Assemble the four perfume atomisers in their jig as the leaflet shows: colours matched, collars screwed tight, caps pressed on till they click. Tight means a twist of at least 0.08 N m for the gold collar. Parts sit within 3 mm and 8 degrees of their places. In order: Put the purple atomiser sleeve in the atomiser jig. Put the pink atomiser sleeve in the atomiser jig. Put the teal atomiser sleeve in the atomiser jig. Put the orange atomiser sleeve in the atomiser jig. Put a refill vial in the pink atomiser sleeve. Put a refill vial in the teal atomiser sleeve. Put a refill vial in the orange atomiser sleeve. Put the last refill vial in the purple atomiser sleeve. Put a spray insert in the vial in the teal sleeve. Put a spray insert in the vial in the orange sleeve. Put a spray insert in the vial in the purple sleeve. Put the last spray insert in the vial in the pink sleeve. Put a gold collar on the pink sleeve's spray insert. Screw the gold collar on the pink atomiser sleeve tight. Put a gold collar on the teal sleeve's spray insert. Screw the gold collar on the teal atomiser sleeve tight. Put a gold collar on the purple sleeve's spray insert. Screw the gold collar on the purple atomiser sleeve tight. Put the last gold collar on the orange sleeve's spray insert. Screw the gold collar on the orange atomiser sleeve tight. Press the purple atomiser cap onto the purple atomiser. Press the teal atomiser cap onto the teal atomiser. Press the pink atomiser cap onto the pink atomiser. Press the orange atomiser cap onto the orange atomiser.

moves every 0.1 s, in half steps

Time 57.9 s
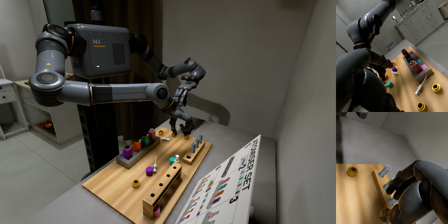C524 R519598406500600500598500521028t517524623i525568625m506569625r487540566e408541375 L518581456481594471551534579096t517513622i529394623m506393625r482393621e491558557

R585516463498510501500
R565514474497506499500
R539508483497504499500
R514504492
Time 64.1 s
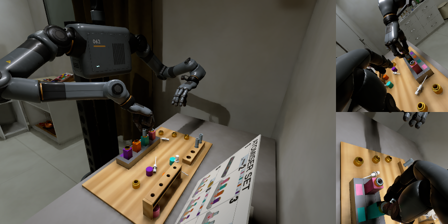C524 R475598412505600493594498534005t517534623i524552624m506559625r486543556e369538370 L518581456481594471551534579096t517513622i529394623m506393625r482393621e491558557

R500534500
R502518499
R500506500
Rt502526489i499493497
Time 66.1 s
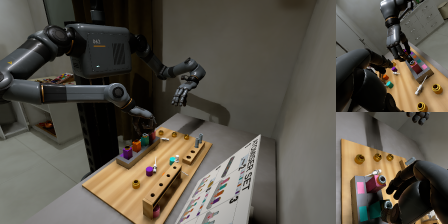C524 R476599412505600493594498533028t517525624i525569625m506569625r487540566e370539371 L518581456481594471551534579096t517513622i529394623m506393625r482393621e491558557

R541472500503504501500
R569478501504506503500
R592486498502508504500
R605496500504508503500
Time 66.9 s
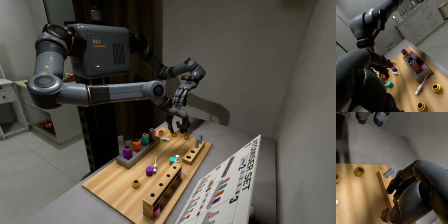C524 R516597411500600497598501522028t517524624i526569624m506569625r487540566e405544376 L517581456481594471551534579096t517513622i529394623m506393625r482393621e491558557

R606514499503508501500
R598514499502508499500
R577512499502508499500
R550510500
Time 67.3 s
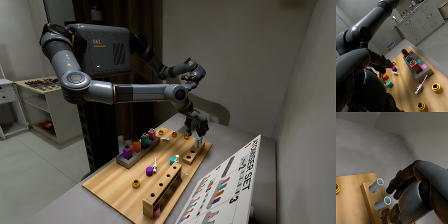C524 R533600411499600499598502517028t517524624i526569624m506569625r487540566e423543386 L518581456481594471551534579096t517513622i529394623m506393625r482393621e491558557

R524506498
hold
R499500498
hold
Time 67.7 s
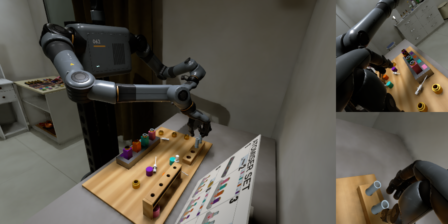C524 R537600411499600499599501517028t517524624i526569624m506569625r487540566e426542388 L518581456481594471551534579096t517513622i529394623m506393625r482393621e491558557

hold
hold
R502500499
hold
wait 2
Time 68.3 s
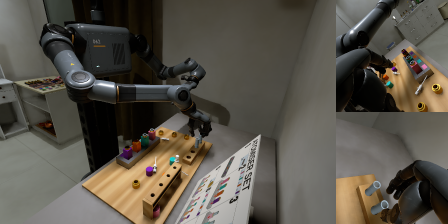C524 R537600411500600499599501517028t517524624i526569624m506569625r487540566e426542388 L518581456481594471551534579096t517513622i529394623m506393625r482393621e491558557

R500512500
R500524500
R500528500
R500526500t500503500i500499500m500497500
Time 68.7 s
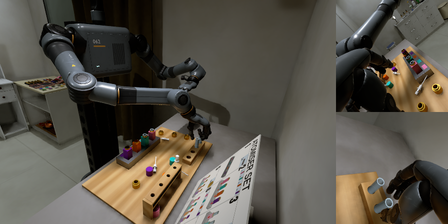C524 R537604411499600499599501517028t517524624i526569624m506569625r487540566e426544389 L518581456481594471551534579096t517513622i529394623m506393625r482393621e491558557

R499516498500502500500t500506500i500497500m500495500
Rm500495500
R500500500t500505500i500497500m500495500
Rt500504500i500497500m500495500
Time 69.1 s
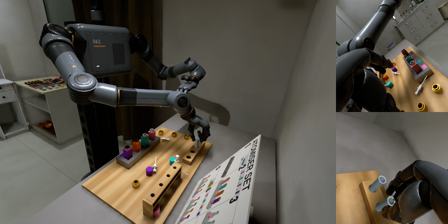C524 R537607411499600499599501516017t517531624i525566624m506563625r487540566e426545390 L518581456481594471551534579096t517513622i529394623m506393625r482393621e491558557

Rt500504500i500497500m500495500
Rt500504500i500497500m500495500
Rt500500499i500496501m500499500
Rt500499500
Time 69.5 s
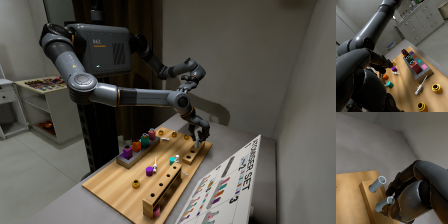C524 R537606411499600499599501516012t517532624i525562625m506560625r487540566e427545390 L518581456481594471551534579096t517513622i529394623m506393625r482393621e491558557

Ri500495500
Rt500505499i500497499m500497499
Rt502517494i499493497m500492496r500500498
Rt503526490i499490495m500488494r500500497
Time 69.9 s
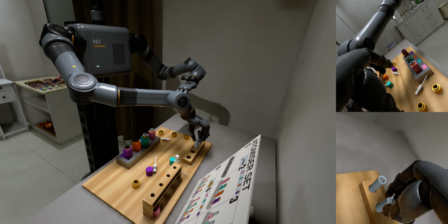C524 R537606411499600499599501516009t517534623i525560625m506558624r487540565e426545390 L518581456481594471551534579096t517513622i529394623m506393625r482393621e491558557

Rt503522492i499490496m500490495
Rt502518494m500491497r500500497
Rr500500497
hold
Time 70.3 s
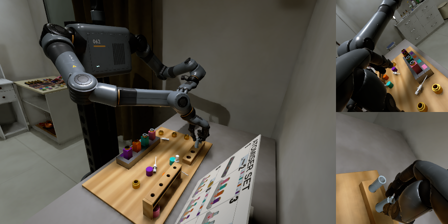C524 R537606411499600499599501516008t517535623i525561624m506558625r487540561e426545390 L518581456481594471551534579096t517513622i529394623m506393625r482393621e491558557

Rr500500497
R500496500
R500478500
R497460499i499490497m500492496r500501498e499480482
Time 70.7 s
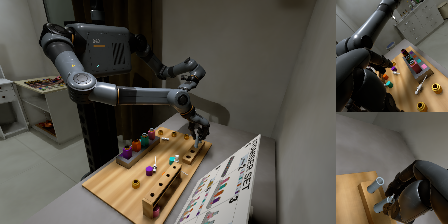C524 R537603411499600499599501516008t517535623i525560624m506558625r487540559e426544390 L518581456481594471551534579096t517513622i529394623m506393625r482393621e491558557

R485456497500498500500
R465462494500494500500
R436466487502490499500t503519493i499489496m500491495r500501499
R411468482502486499500t503522492i499488496m500490495
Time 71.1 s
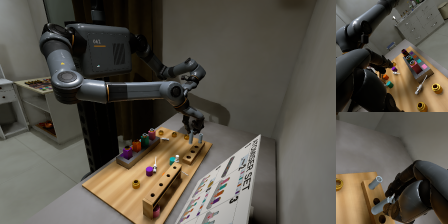C524 R527595409500600499598500521008t517535623i525560625m506557624r487542557e419541382 L518581456481594471551535579096t517513622i529394623m506393625r482393621e491558557

R395470479502484499500t503525490i499486495m500489494r500501499
R390470478502484499500t503526489m500488494
R387472477502484499500
R388474479502484499500
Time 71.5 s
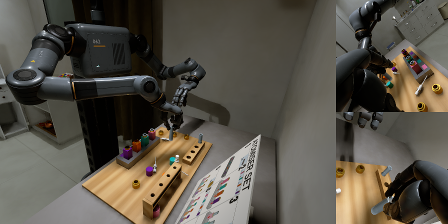C524 R506589405502600500595498531007t517535623i525561625m506557624r486543556e396539371 L518581456481594471551535579096t517513622i529394623m506393625r482393621e491558557

R387474480500482500500
R387476480500482500500e393442474
R388480479503484501500
R395484479503484501500
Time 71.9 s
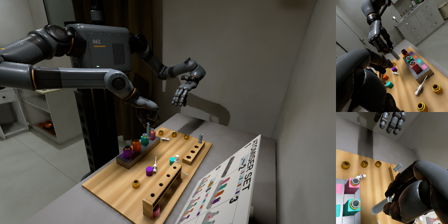C524 R478583400504600501590496544007t517535623i525561625m506557624r486543556e373527366 L517581456481594471551535579096t517513622i529394623m506393625r482393621e491558557

R419494485502488499500
R446502488502492499500
R474504494501494502500
R494502497t503522491i499486495m500489495
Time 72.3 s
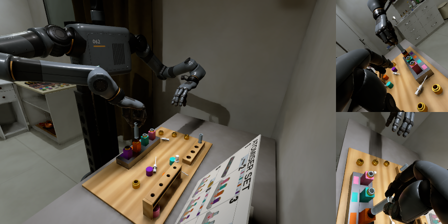C524 R468583398504600502587495549007t517535623i525561625m506557624r486543556e361519366 L517580456481594471551534579096t517513622i529394623m506393625r482393621e491558557

Rt503517494i499489496m500492496
hold
R498500501
R497508499501500497500
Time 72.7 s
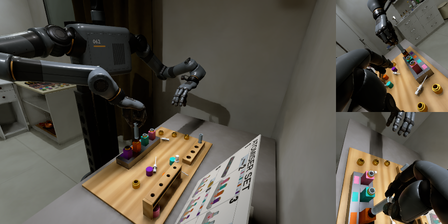C524 R468584398504600502587496549008t517535623i525561625m506557624r486543556e361519366 L518581456481594471551534579096t517513622i529394623m506393625r482393621e491558557

R498518496
R498522496
R499520498499500498500
R500514500
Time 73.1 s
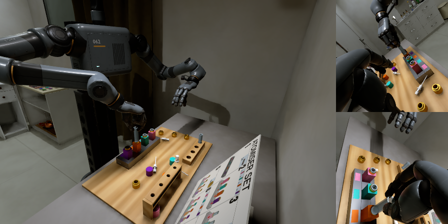C524 R468588398505600502587494549008t517535623i525561625m506557624r486543556e360521367 L518581456481594471551534579096t517513622i529394623m506393625r482393621e491558557

hold
hold
hold
R500514500
R500530500
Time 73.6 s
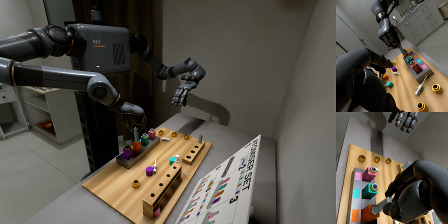C524 R468590398506600502587494549008t517535623i525561625m506557624r486543556e360522367 L518581456481594471551534579096t517513622i529394623m506393625r482393621e491558557

R500540500
R500544500
R498542501
R500532500
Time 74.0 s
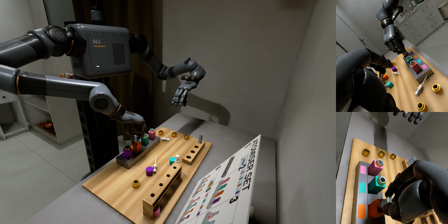C524 R468599398505600502587494549008t517535623i525561625m506557624r486543556e361527368 L518581456481594471551534579096t517513622i529394623m506393625r482393621e491558557

R500518500
hold
Rt502519493i499488496
Rt502522491i499487495m500491496
